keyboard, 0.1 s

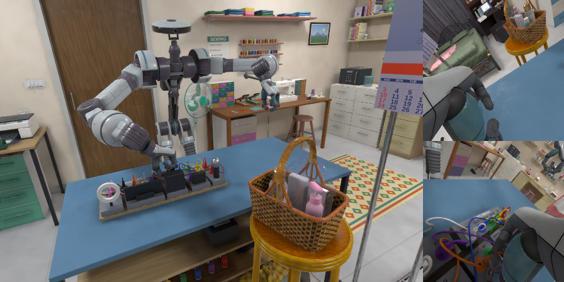R -210 487 904, 9 100 1, 69 -7 72, 0, tips 24 49 134, 27 69 136, 9 54 85. L 304 313 1268, 0 100 0, -44 0 90, 9, tips 24 -38 133, 26 -79 135, 9 -55 92. Base. Camera 576, -2 35 94, 100 4 0

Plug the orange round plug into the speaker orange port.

-
